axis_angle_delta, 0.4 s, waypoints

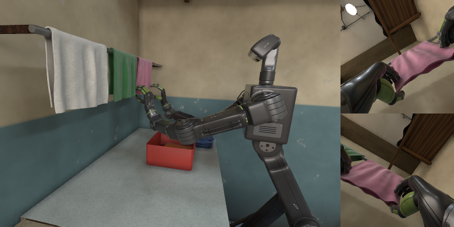R 694 -153 402, 87 31 39, -39 -4 92, 31, tips 15 23 125, 21 69 125, 4 68 125, -13 69 122, -28 74 109. L 693 36 398, 92 -7 38, 38 5 -92, 31, tips 15 -22 124, 21 -69 125, 4 -67 125, -12 -68 122, -28 -70 109. Base. Camera 198 921 487, 30 -93 -21, -95 -32 4

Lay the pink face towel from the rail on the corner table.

right position: 0.0 0.0 0.0; gripper: 1.7; thumb: 0.0 0.8 0.0; index: 0.0 -0.7 0.0; middle: 0.0 -0.8 0.0; ring: 0.0 -0.8 0.0; little: 0.0 -0.8 0.0
left gripper: 1.6; thumb: 0.0 -0.7 0.0; index: 0.0 0.9 0.0; middle: 0.0 0.8 0.0; ring: 0.0 1.0 0.0; little: 0.0 0.8 0.0
base: 0.0 0.0 0.0
